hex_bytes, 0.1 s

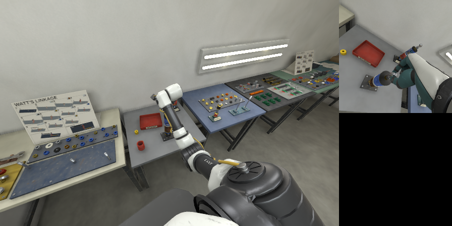R -14 504 576, 1 100 0, -21 0 98, 0, tips 15 35 124, 17 55 125, 6 43 72, -10 40 64, -21 39 58. Base. Head -32 43. Camera 807, 0 68 73, 100 0 0

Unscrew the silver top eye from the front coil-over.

8057FB80080180A584FFF7FF8147F67FE80C7FD8008017F18008007F08038057EB800800800800800
